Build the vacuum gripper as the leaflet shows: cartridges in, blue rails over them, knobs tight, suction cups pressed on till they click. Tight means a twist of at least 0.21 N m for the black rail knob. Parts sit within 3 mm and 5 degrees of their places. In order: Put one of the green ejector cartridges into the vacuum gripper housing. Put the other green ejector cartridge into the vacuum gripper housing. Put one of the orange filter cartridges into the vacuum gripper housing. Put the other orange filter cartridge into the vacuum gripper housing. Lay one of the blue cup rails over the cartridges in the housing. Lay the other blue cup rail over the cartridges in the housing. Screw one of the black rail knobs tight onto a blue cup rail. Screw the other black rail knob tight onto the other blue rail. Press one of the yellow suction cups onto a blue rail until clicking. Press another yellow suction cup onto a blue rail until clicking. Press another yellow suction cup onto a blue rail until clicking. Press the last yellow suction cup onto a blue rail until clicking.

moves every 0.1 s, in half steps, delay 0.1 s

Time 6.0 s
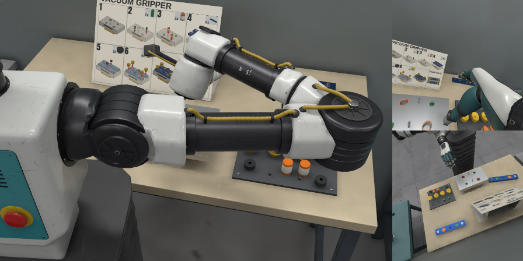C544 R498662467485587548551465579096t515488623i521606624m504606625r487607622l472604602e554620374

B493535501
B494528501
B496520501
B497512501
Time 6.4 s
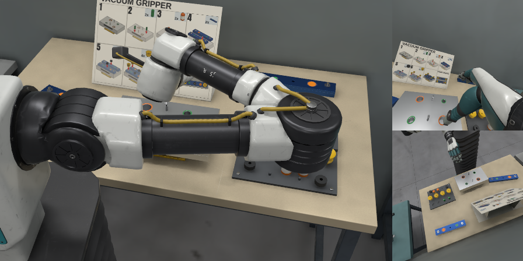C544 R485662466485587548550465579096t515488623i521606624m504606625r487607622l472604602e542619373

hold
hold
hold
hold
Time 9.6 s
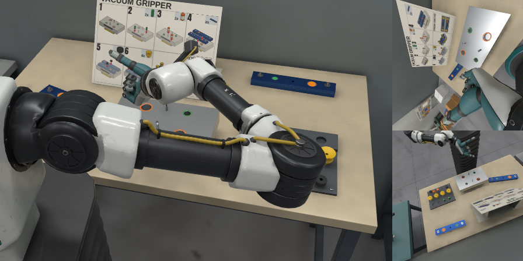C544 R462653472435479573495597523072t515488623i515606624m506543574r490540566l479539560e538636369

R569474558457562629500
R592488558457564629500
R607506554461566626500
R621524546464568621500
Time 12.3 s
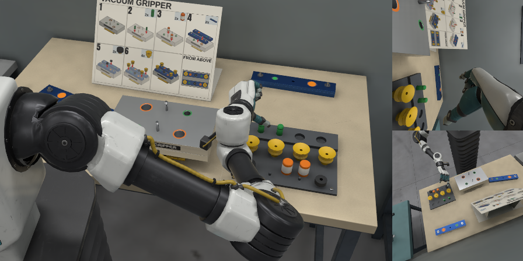C544 R541691476564561547465469588072t515488623i515606624m506543574r490540566l479539560e529654355

R503508510492500503500t500509502i500491502
R509518521486500508500t500512502i500489502
R510530533481498512500t500513501i500486501
R512536539479498511500t500510500i500489500
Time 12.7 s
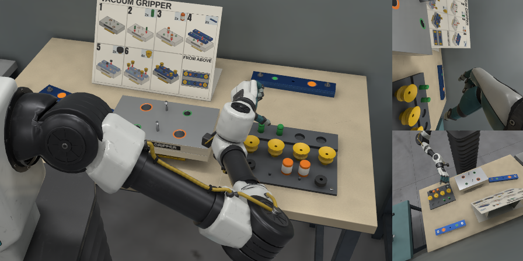C544 R543695479561567543466474590054t515500625i515593626m506543574r490540566l479539560e524663358

R513542543475498514500t500509499i500490499
R515548546472498516500t500510500i500490500
R518556549469496519500t500511500i500488500
R519562551466496518500t500511500i500489500
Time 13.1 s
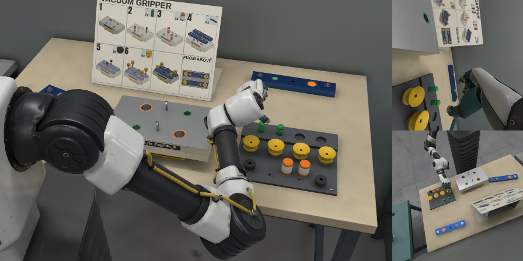C544 R546705487553580530467486593034t515512625i515579626m506543574r490540566l479539560e516674373

R518562549469496519500t500509500i500495500
R512556541475498514500t500499500i500497500
R507544525483498511500t501510498i501486497m500500498r500500498l500500498
R501528512t500500499i500499500m500501500r499500500l500500499
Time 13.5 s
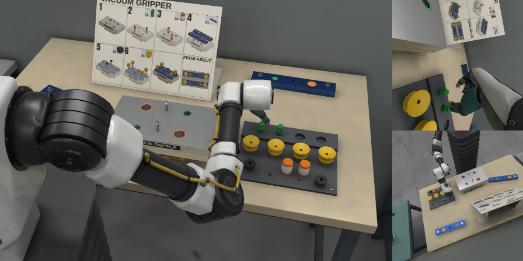C544 R549718495543589516466499594022t515519624i516570625m506543574r490540566l479539559e508677392

R500510500t500512498i500491498m500500499r500500499l500500499
Rt499498501i499506501m500500501r500500501l500500501
Rm500500501
hold
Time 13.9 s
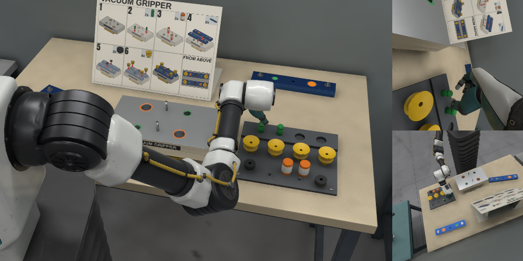C544 R549719496542589516465500594019t515523624i515570625m506543574r490540566l479539559e507677393

hold
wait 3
R499496496
hold
hold
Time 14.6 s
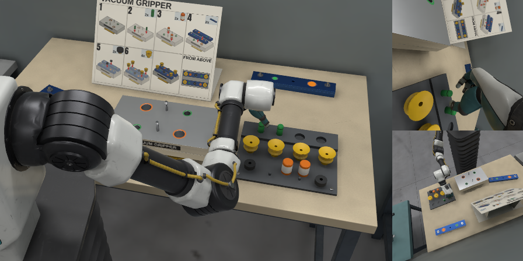C544 R549719495542589516465500594021t515521625i515572625m506544574r490540566l479539560e508677393

hold
R497500500
R497508500t500507500i500496500
R497518500
R498522497t500506500i500496500
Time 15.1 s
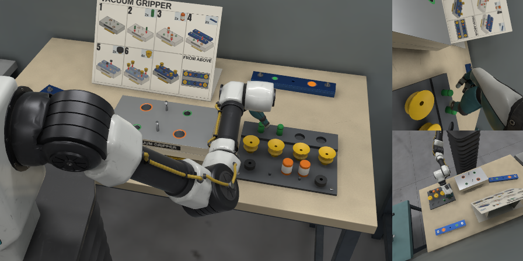C544 R549721495542589516466500594017t515525625i515570625m506543574r490540566l479539560e507678393

R498516497t500505500i500496500
R499508498t500505500i500496500
Rt500505500i500495500
Rt500505500i500495500
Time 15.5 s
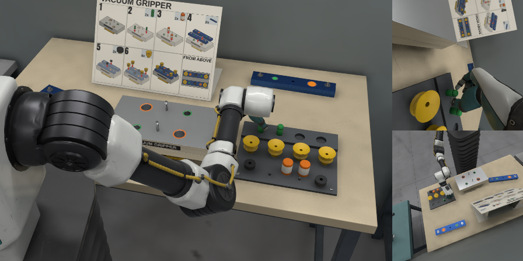C544 R549724495542589516465500594008t515531625i515565625m506543574r490540566l479539560e506678393

Rt500505500i500495500
Rt500503499i500497499
Rt501508497i501492497m500500498r500500499l500500499
Rt502513495i502487496m500500497r500500497l501500497
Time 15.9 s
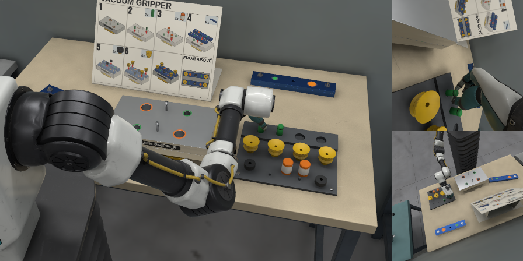C544 R549724495542589516465500594005t515533625i515563626m506544574r490540566l479539560e506678393

Rt501515495i502487496m500500497
Ri502487496m500500497r500500497l501501497
Rm500500497r500500497l501500497
Rm500500497r500500497l500500498
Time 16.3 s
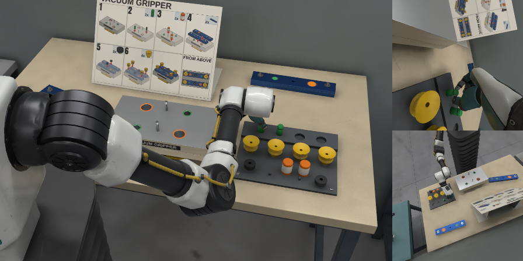C544 R549724495542589516465500594003t515535624i515562625m506544570r490540562l479540555e506678393

Rm500500497r500500497l500500498
hold
Rm500500497r500501497l500501498
R496488498
R496474498m500500497l500501498
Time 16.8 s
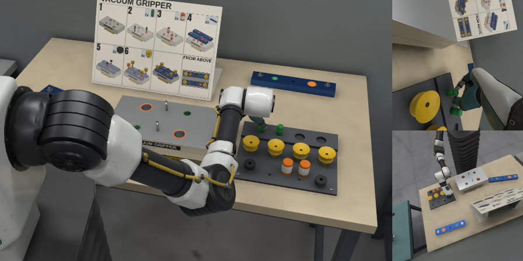C544 R549724495542589516465500594003t515535624i515562625m506544566r490540558l479540553e506678393

R483454498r499501499
R460436498500496500500
R432426497500490500500t502513496m500501499r500501499l500501499
R409422497500486500500
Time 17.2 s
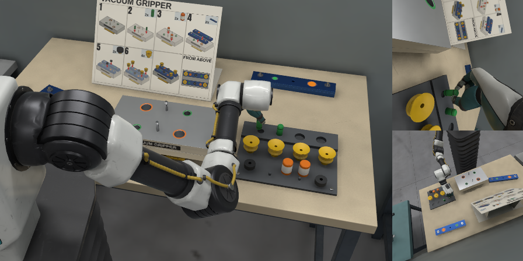C544 R545715495542589516464500593003t515535624i515562625m506544564r490541557l478541551e508678391

R395428495500486500500
R388432495500486500500r499501500
R386442497498486501500
R385446498498484501500
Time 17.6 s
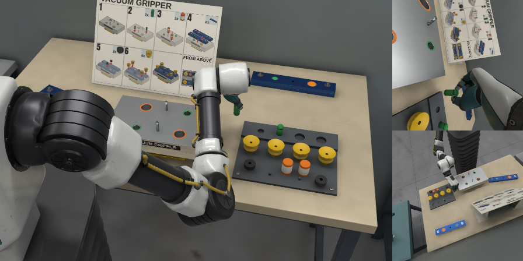C544 R525702494541589521455500590004t515535624i515562625m506545563r490542556l478542551e503682390

R382458497500482500500
R378472495500482500500
R394496496498486501500
R425522497498490501500
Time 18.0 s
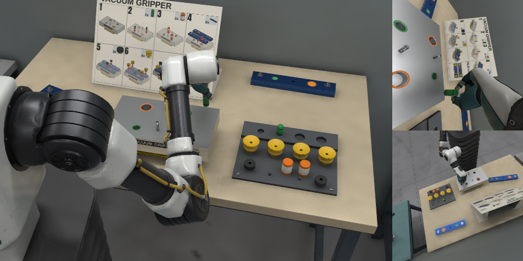C544 R502695494538589525445500584004t515535624i515562625m506545563r490543556l478542551e486689395

R459536499
R483528498
R494510499
hold
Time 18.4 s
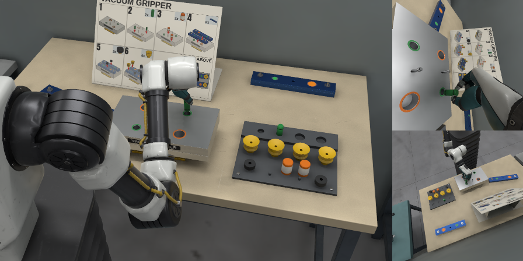C544 R495701494537589526443500582004t515535624i515562625m506545563r490543556l478542551e480691394

R497498500
hold
hold
R499498498502500499500
R499504498506500501500
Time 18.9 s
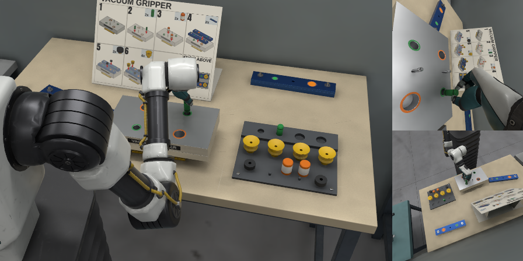C544 R495701494537589526443500582004t515535624i515562625m506545563r490543556l478542551e480691394

R498508497507500502500
R496510498506500501500
R497508500
R497510500
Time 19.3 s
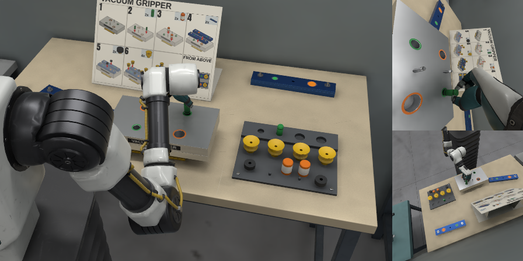C544 R495703494537588529443497582004t515535624i515562625m506545563r490543556l478542551e480692391

R497512500
R497512500
R499510498
R499508498
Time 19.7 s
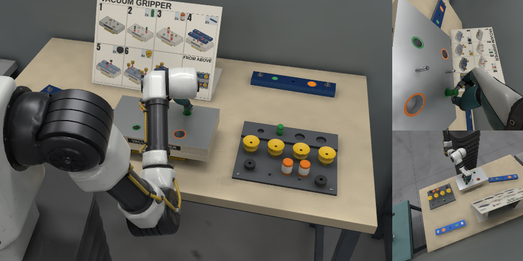C544 R495706494537588529443497582004t515535624i515562625m506545563r490543556l478542551e479693390

R499510498
R497510500
R497510500
R497508500
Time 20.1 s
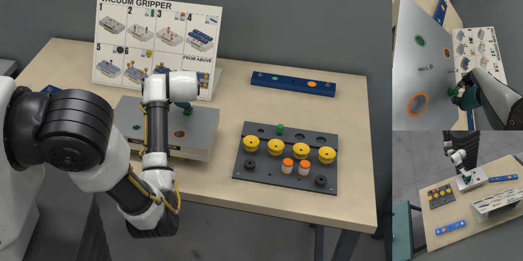C544 R495709494537588529443497582004t515535624i515562625m506545563r490543556l478542551e479693389

R499510498
R499510498
R497510500
R496508498t500513496i502486495
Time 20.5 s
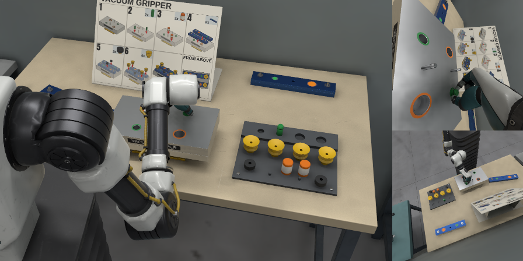C544 R495711494537588529443497582004t515535624i515562625m506545563r490543556l478542551e479693389

hold
hold
hold
R500498500500500500500t503513496
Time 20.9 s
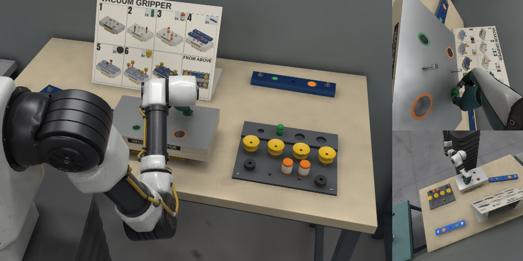C544 R494711494537588529443497582004t513535624i515562625m506545563r490543556l478542551e478693389

hold
hold
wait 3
Rt502507498i501492498
Rt500501500i500499500
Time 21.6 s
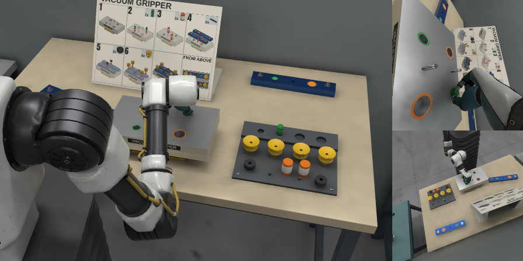C544 R495711494537588529443497582004t514535624i515562625m506545563r490543556l478542551e478693389

R499498498t500498500i500502500
Rt500496500i500503500
Rt500490500i500506499m500500502r500499502l500499501
Rt501489500i500506500m500498504l500499503
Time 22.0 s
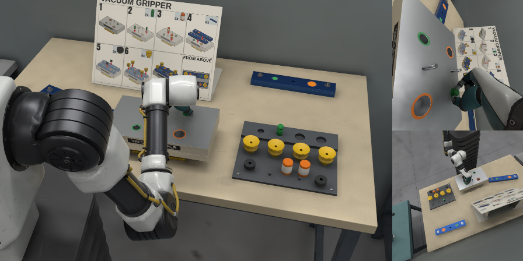C544 R495711494537588529443497582008t513533624i515566625m506545563r490542556l478542551e478693388

Rt502490500i500502500m500498507r500498506l501498506
Rt503493500m500499507r500499504l500500504
Rm500500506l500500502
Rt503497501m500500502r500500502l500500502
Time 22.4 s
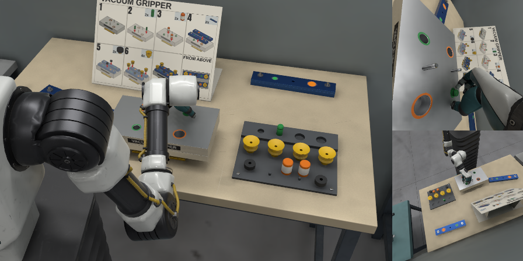C544 R495711494537588529443497582018t514523624i515569625m507543571r490541562l478540556e478693388

R497490500t503498501m500500502
R499474498t503499501m500501502r500500502
R512458499t502497500i500503500r500500502l501500502
R540450500500500500500t499500500r500500502
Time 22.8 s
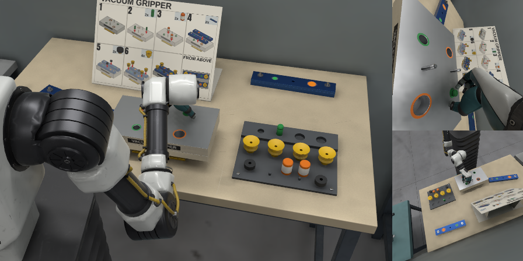C544 R495708494537588529443497582021t517521625i515569625m507543574r490540564l478540558e480693389

R572460498498498501500t498501500r500500502
R599476497l500499501
R612494495498500501500
R616506494
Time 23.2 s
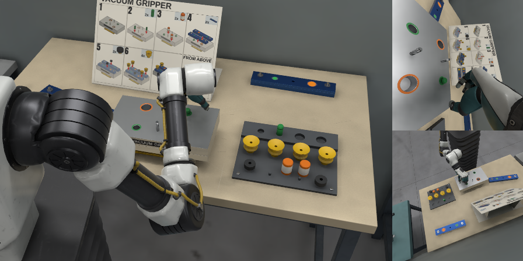C544 R510703494536589529442497582022t515521624i515572625m507544574r490540566l478539560e501684387

R613512496497500500500
R613516496497500500500
R613520496497500500500
R612526495
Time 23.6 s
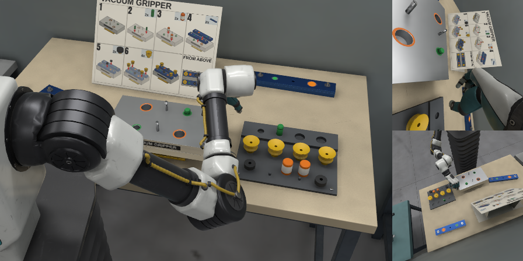C544 R535706493536589527443499582022t515521624i515572625m507544574r490540566l478539560e515673385

R610530496498500501500
R610534496
R596536497
R573538497499500498500
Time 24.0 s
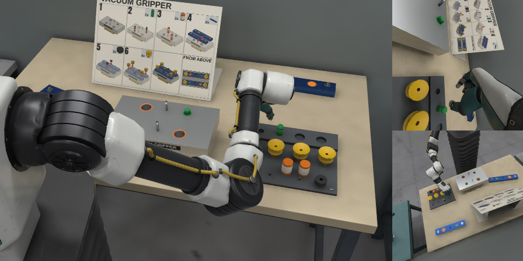C544 R554713492535590526443499582022t515521624i515572625m507544574r490540566l478539560e519667391

R543532497
R518520497
R503506498
R496500498
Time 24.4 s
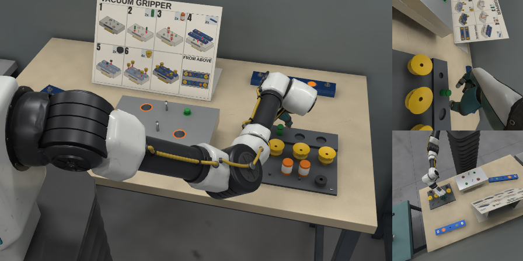C544 R563719492535590525442500582022t515521624i515572625m507544574r490540566l478539560e518666395

hold
hold
hold
R494502499
R493510500t500505500i500496500
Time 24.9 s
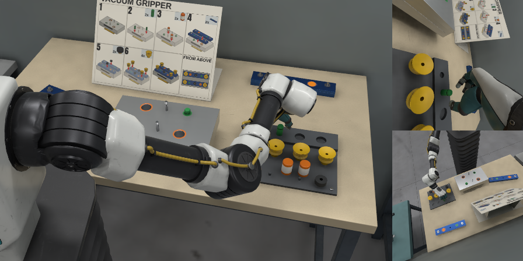C544 R563719492535590525443500582022t515521624i515572625m507544574r490540566l478539560e517666396

R493520500499500498500
R496522498t500505500i500496500
R498516497t500505500i500496500
R498508497t500505500i500496500
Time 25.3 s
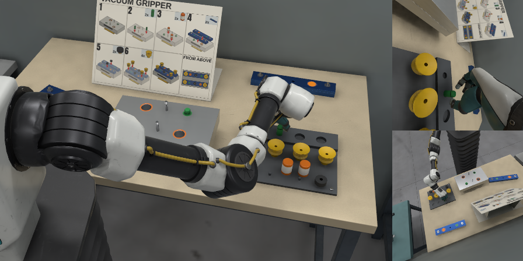C544 R562723492536590525442500582014t515526625i515568625m507544574r490540566l478539560e516668397

Rt500505500i500496500
Rt500504500i500496500
Rt500505500i500496500
Rt500505500i500495500
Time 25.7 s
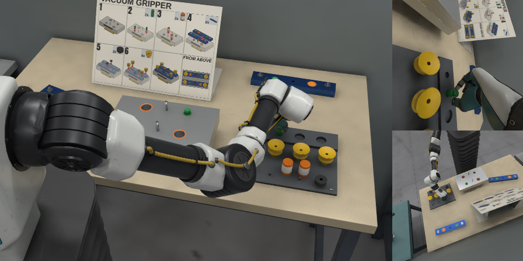C544 R562724492536590525443500582007t515532625i515563625m507544574r490540566l478539560e515668397

Rt500503499i500497499
Rt501508497i501492497m500500498r500500498l501500498
Rt501513495i502487495m500500497r500500497
Rt501514495m500500497l501501497
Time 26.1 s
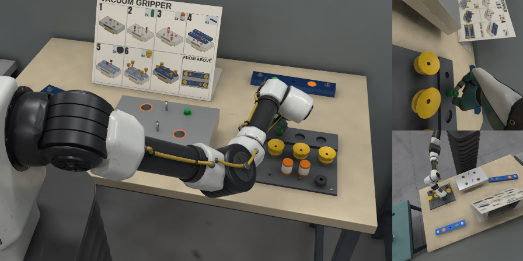C544 R562724492536590525442501582005t515533624i515562625m507544573r490540565l479539559e515668397

Ri502487496m500500497r500500497
Rm500500497r500500497l501501497
Rm500500497
Rm500500497r500500497l500500498
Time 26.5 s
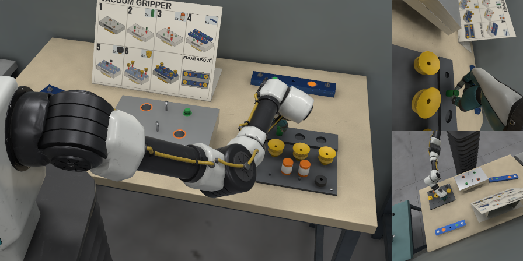C544 R562724492536590525443500582004t515534624i515561625m507544569r490540561l479540555e515668397

Rm500500497l500500498
R497488500m500500497r500501497l500500498
R497474500
R482456496502496499500m500500497r500501498l500501498
R451444489500488500500
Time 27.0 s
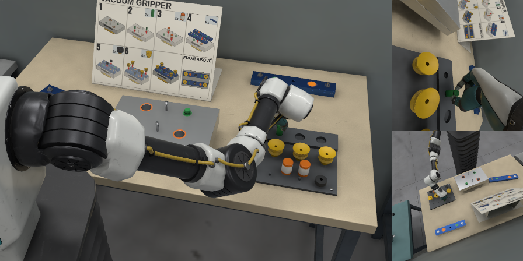C544 R562722493536590525442500582004t515534624i515561625m507544565r490541558l479540553e517667395

R422438484500480500500
R401440483500474500500m500501499r500501499l500501499
R390444481500470500500
R383448482500468500500
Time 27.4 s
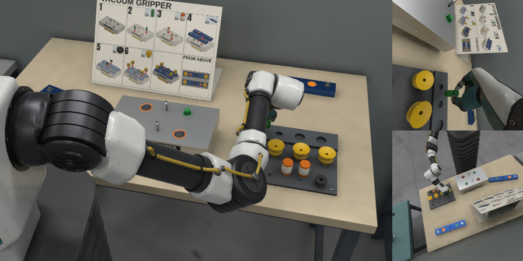C544 R547711490533590530432501573004t515534624i515562625m507545563r490542556l478542551e521667385

R383452482500468503500
R384454483500468503500
R384458483498468501500
R382460485500468500500
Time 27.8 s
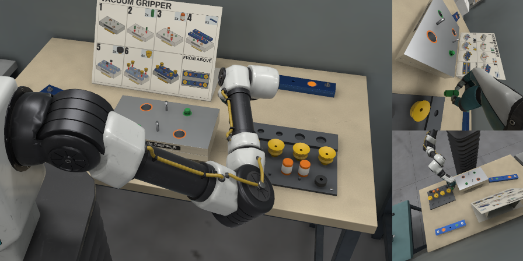C544 R525702487526590536418500557004t515534624i515562625m507545563r490542556l478542551e522667380

R379462484500468500500
R379464484498466501500
R379468484498466501500
R379472484498466501500
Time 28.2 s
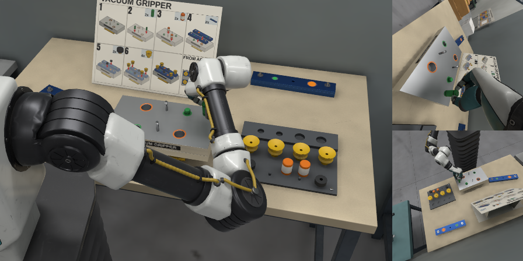C544 R502695484518590541407501538004t515534624i515562625m507545563r490542556l478542551e515673382

R377476484500468500500
R377482484500468500500
R379496484500468500500
R382512485498466501500
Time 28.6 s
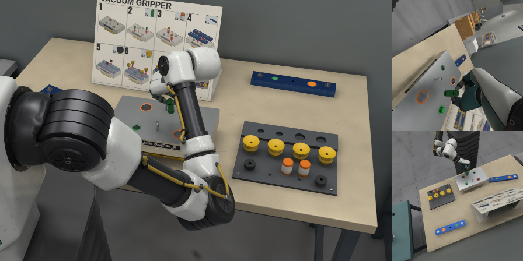C544 R478692481509590544401501517004t515534624i515562625m507545563r490542556l478542551e497685390

R400530488498472501500
R431544492498482501500
R464544495500492500500
R486530495500496500500
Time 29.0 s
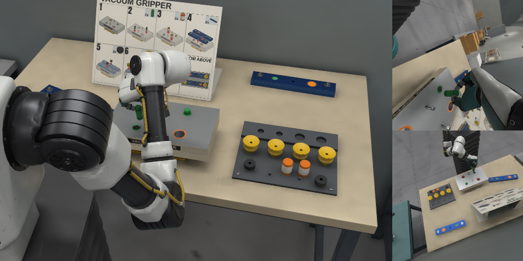C544 R461699479501590544400501501004t515534624i515562625m507545563r490542556l478542551e478692392

R498510497
hold
hold
hold
